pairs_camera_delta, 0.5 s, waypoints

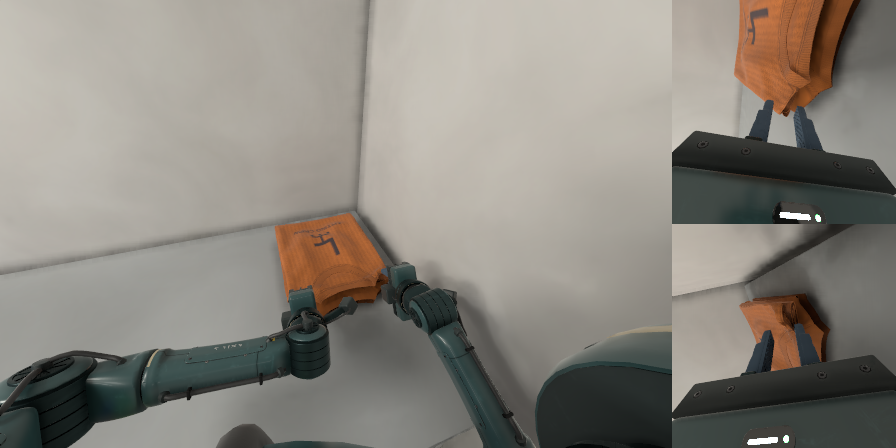R 131 140 626, -16 -3 99, 17 98 6, 30. L -73 179 573, -16 -3 99, 18 98 6, 30. Base. Head -18 36. Camera 577, 0 -81 -59

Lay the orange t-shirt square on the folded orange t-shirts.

R: position x=+1 y=-1 z=-5 rotation rx=-0.9 ry=+0.1 rz=-0.1 | L: position x=+1 y=-1 z=-5 rotation rx=-0.9 ry=+0.0 rz=-0.1 | head pan=+0.0 tilt=+0.1
